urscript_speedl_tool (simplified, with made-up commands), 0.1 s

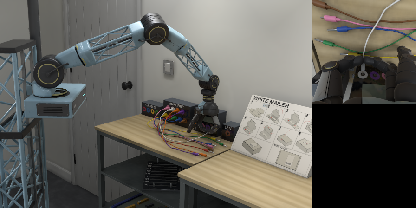R 284 720 2080, 1 100 -3, -73 3 68, 0, tips 0 -13 158, 30 101 174, 0 8 160, -30 94 177. Base. Camera 757, 0 26 97, 100 -1 0

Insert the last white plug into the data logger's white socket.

speedl(in_tool([-0.031, -0.002, -0.006, 0.00, 0.00, 0.00]), a=5)
rq_move(255)
set_thumb([0.000, 0.000, 0.000])
set_index([0.000, 0.000, 0.000])
set_middle([0.000, 0.000, 0.000])
set_ring([0.000, 0.000, 0.000])
set_base([0.000, 0.000, 0.00])
